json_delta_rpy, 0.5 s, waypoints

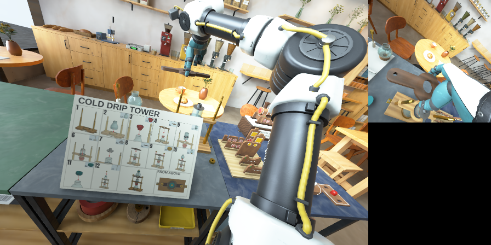R 484 -610 1133, 0 0 -100, 54 -84 0, 77, tips 15 3 125, 24 95 126, 6 95 125, -10 42 56, -22 42 51. Base. Head -57 23. Camera 178 -83 1239, 37 -77 -51, -81 -54 23

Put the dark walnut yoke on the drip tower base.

{"arm": {"position": {"x": -0.4, "y": -0.3, "z": 0.4}, "grip": 0.64, "thumb": {"thumb_x": 1.0, "thumb_y": 24.6, "thumb_z": -1.2}, "index": {"index_x": -1.0, "index_y": -12.0, "index_z": 1.0}, "middle": {"middle_x": 0.1, "middle_y": -13.3, "middle_z": -0.8}, "ring": {"ring_x": -0.5, "ring_y": -0.5, "ring_z": 0.5}, "little": {"little_x": 0.6, "little_y": -0.8, "little_z": 0.7}}, "base": {"forward": -2.0, "left": 43.4, "turn_left": -8.0}, "head": {"pan": 0.1, "tilt": 0.0}}
